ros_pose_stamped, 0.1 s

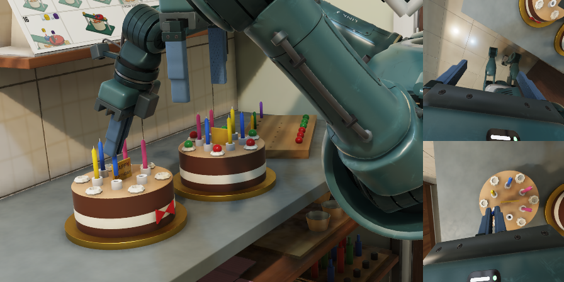R 528 49 155, 41 -2 -91, -4 -100 0, 7. L 307 173 287, 0 0 -100, 0 -100 0, 110. Base. Camera -16 891 427, 39 -88 -27, -92 -38 -6
right_pose: {position: {x: 0.5277, y: 0.0486, z: 0.1552}, orientation: {x: 0.977, y: -0.019, z: 0.210, w: 0.004}}
right_gripper: {position: 0.0066}
left_pose: {position: {x: 0.3072, y: 0.1727, z: 0.2873}, orientation: {x: 1.000, y: 0.000, z: 0.000, w: 0.000}}
left_gripper: {position: 0.1100}
base: {forward: 0.0000, left: 0.0000, turn_left: 0.000}

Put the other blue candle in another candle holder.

right_pose: {position: {x: 0.5282, y: 0.0485, z: 0.1502}, orientation: {x: 0.977, y: -0.018, z: 0.210, w: 0.005}}
right_gripper: {position: 0.0043}
base: {forward: -0.0001, left: 0.0000, turn_left: 0.000}
